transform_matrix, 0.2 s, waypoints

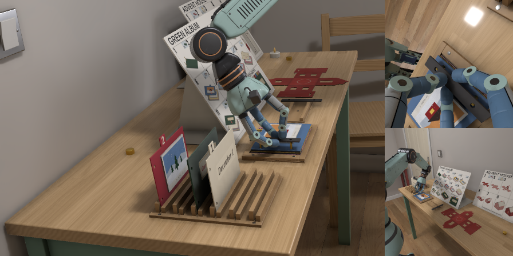R 365 384 44, -54 -3 -84, 84 4 -54, 12, tips 0 -11 143, 15 5 144, -14 5 145. Base. Camera 107 1459 503, 36 -86 -35, -93 -35 -11
matrix: -0.046 0.841 -0.539 0.365 0.999 0.036 -0.028 0.384 -0.004 -0.540 -0.842 0.044; gripper: 0.012; thumb: 0.000 -0.011 0.143; index: 0.015 0.005 0.144; middle: -0.014 0.005 0.145
base: 0.000 0.000 0.000

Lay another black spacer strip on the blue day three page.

matrix: -0.045 0.841 -0.539 0.365 0.999 0.036 -0.028 0.383 -0.004 -0.540 -0.842 0.040; gripper: 0.000; thumb: 0.000 -0.012 0.143; index: 0.005 0.003 0.140; middle: -0.005 0.003 0.140
